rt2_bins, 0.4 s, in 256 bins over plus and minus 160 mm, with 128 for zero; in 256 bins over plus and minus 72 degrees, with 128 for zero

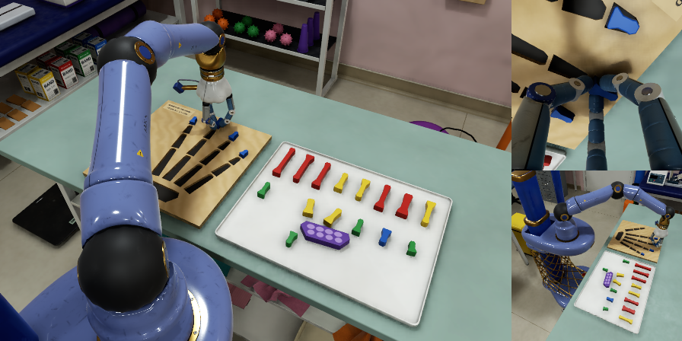R 627 241 29, 0 0 -100, 100 -1 0, 10, tips 0 -13 146, 12 6 146, -12 6 147. Base. Camera -113 -287 741, 62 34 -71, 48 -88 -1

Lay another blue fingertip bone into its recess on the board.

0 128 128 128 128 128 128 228 128 125 129 133 130 130 124 130 129 128 128 128
